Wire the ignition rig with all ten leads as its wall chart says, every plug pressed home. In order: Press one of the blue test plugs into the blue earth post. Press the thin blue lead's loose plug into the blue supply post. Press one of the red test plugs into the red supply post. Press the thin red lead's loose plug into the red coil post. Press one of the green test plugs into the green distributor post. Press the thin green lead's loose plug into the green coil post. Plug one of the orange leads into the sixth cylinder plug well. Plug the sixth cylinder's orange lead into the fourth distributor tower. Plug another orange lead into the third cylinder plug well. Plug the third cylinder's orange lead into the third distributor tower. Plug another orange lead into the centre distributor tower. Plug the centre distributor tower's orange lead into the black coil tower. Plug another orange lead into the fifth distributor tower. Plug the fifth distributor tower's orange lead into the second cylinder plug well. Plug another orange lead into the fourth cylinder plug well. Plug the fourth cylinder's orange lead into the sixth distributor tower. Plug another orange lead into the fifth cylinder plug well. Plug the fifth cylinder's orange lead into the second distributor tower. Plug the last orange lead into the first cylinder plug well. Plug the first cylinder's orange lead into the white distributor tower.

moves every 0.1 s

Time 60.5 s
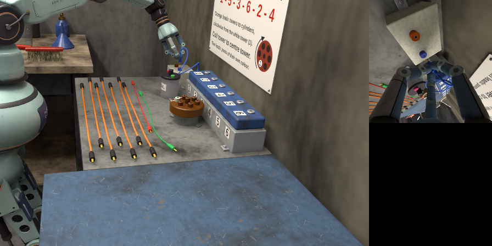C525 R501607646550582472570443457005t500493644i513500646m491507646e420535594

R501506502498500497500
R500507503
R500506502
R500505499500500499500
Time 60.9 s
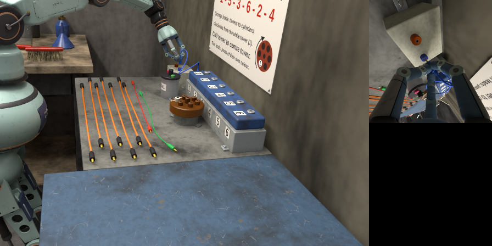C525 R501610647552580470569440459005t500493644i513500646m491507646e420539596

R501504498
R501503499
hold
R500501501
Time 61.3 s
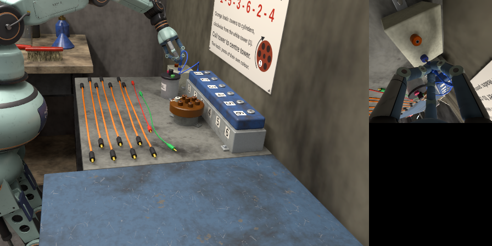C525 R501611646552580470568440459005t500493644i513500646m491507646e420539596

hold
Ri489500495
hold
hold
